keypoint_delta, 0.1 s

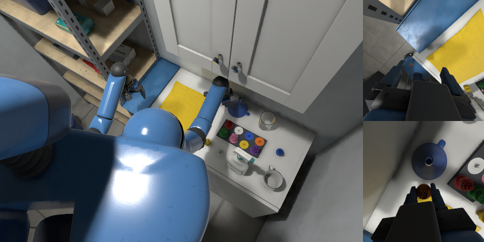R 117 1167 637, 18 98 9, 20 6 -98, 36. L -369 1036 627, 0 100 0, 100 0 5, 94. Base. Camera 1246, -10 91 41, 99 11 0

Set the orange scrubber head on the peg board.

R517494482504504478485501496 L500500500 B500500500
